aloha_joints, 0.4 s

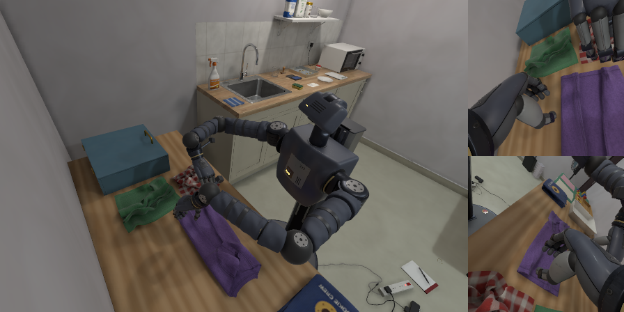R joints 74 55 -64 101 117 -82 -57, 465 -181 937, -1 5 -100, -20 98 6, 36, tips 15 21 124, 21 72 125, 4 73 125, -12 73 122, -27 75 109. L joints 90 16 -84 79 83 -62 9, 595 -57 930, -2 4 -100, -57 82 5, 36, tips 15 -21 124, 21 -72 126, 4 -72 126, -13 -73 122, -27 -75 109. Torso joints 601. Base. Camera 759 486 1690, -42 -66 -62, -88 47 9
[1.565, 0.274, -1.470, 1.376, 1.451, -1.076, 0.153, 0.38, 0.015, -0.021, 0.124, 0.021, -0.072, 0.126, 0.004, -0.072, 0.126, -0.013, -0.073, 0.122, -0.027, -0.075, 0.109, 1.296, 0.953, -1.123, 1.764, 2.041, -1.425, -0.987, 0.38, 0.015, 0.021, 0.124, 0.021, 0.072, 0.125, 0.004, 0.073, 0.125, -0.012, 0.073, 0.122, -0.027, 0.075, 0.109, 0.601, 0.000, 0.000, 0.000]

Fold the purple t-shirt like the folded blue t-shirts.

[1.525, 0.062, -1.436, 1.061, 1.578, -1.112, -0.227, 0.38, 0.015, -0.021, 0.124, 0.021, -0.072, 0.126, 0.004, -0.072, 0.126, -0.013, -0.074, 0.122, -0.027, -0.075, 0.109, 1.231, 0.962, -1.122, 1.763, 2.043, -1.374, -1.038, 0.37, 0.015, 0.021, 0.124, 0.021, 0.072, 0.125, 0.004, 0.073, 0.125, -0.012, 0.073, 0.122, -0.027, 0.076, 0.109, 0.600, 0.000, 0.000, 0.000]
